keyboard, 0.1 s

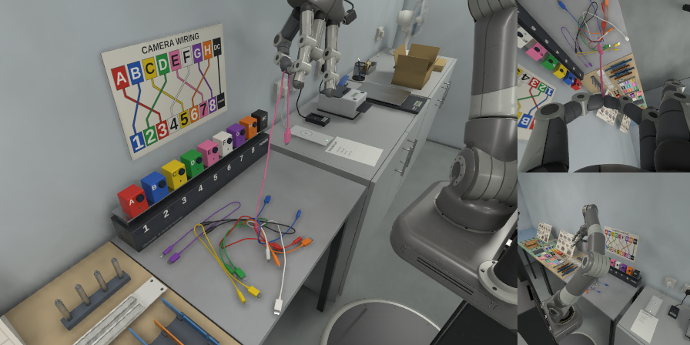R 59 200 603, -35 90 -25, 41 -9 -91, 0, tips 0 -12 159, 30 108 170, 0 8 161, -30 94 177. Base. Camera 1558, 0 60 80, 100 -1 0

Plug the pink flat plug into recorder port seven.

> a10 r2 s7
